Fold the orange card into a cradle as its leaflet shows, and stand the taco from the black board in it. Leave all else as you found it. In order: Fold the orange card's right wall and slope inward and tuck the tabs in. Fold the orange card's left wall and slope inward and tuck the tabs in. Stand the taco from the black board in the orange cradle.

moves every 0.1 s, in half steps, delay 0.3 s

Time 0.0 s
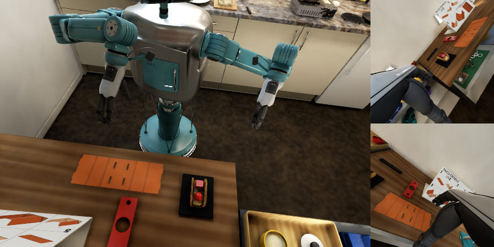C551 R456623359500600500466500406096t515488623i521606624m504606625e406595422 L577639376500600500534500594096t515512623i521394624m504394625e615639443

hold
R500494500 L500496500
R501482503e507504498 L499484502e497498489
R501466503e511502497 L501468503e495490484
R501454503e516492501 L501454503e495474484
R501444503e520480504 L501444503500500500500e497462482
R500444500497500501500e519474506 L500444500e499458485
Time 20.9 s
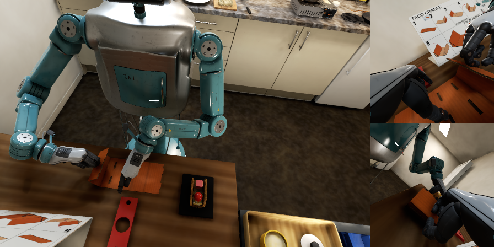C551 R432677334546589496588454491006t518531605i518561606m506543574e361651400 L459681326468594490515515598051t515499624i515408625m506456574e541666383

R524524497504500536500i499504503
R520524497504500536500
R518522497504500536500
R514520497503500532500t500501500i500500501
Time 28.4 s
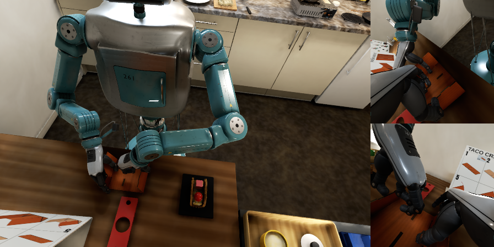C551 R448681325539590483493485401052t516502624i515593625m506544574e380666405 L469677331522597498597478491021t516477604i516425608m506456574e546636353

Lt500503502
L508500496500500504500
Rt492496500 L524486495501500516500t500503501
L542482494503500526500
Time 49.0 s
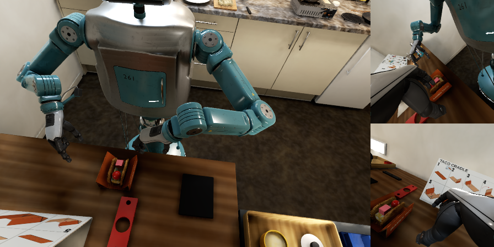C551 R417658342538591481493483402052t515501625i515593625m506544574e352650421 L485647337499600500599501490057t515489624i521418626m504417626e569626359

done
